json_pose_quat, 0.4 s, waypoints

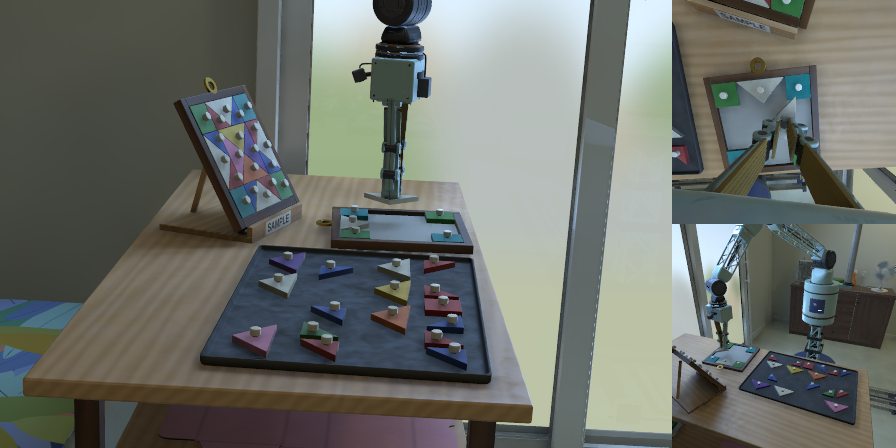R 841 -416 846, 0 1 -100, -20 -98 -1, 13. Camera 863 1669 1293, 4 -97 -25, -100 -5 4
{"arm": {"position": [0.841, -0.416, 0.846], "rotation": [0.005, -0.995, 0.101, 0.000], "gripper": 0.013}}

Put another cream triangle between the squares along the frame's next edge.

{"arm": {"position": [0.828, -0.456, 0.833], "rotation": [-0.001, -0.999, 0.049, 0.000], "gripper": 0.009}}
